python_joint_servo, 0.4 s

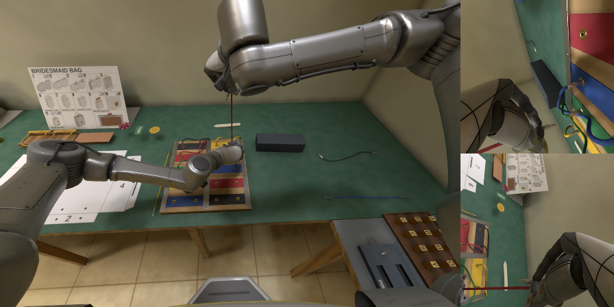R joints 97 48 -78 125 56 -80 48, 614 -19 360, 35 -34 -87, 70 72 0, 0, tips 18 42 122, 19 58 124, 7 48 68, -11 47 60. L joints 61 40 -96 107 -32 -45 33, 632 -28 108, 93 -1 -36, 1 100 -1, 0, tips 19 -44 123, 20 -60 124, 7 -48 70, -11 -45 62. Torso joints 733. Base. Head -2 49. Camera 133 -2 629, 66 -3 -75, -4 -100 0
right.servo_j([1.696, 0.833, -1.366, 2.180, 0.971, -1.389, 0.842])
right.gripper.move(0.000)
right.move_thumb(0.018, 0.042, 0.122)
right.move_index(0.019, 0.058, 0.124)
right.move_middle(0.007, 0.048, 0.068)
right.move_ring(-0.011, 0.047, 0.060)
left.servo_j([1.064, 0.691, -1.680, 1.859, -0.556, -0.793, 0.579])
left.gripper.move(0.000)
left.move_thumb(0.019, -0.044, 0.123)
left.move_index(0.020, -0.060, 0.124)
left.move_middle(0.007, -0.048, 0.070)
left.move_ring(-0.011, -0.045, 0.062)
torso.move(0.733)
base.move(0.000, 0.000, 0.000)
head.move(-0.040, 0.848)

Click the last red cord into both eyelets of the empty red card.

right.servo_j([1.686, 0.832, -1.371, 2.157, 0.968, -1.373, 0.825])
right.move_thumb(0.021, 0.053, 0.116)
right.move_index(0.021, 0.050, 0.120)
right.move_ring(-0.011, 0.047, 0.061)
left.servo_j([1.064, 0.683, -1.677, 1.834, -0.553, -0.774, 0.586])
left.move_thumb(0.021, -0.055, 0.118)
left.move_index(0.021, -0.050, 0.119)
left.move_middle(0.007, -0.049, 0.068)
left.move_ring(-0.011, -0.045, 0.061)
base.move(-0.051, 0.025, -0.004)
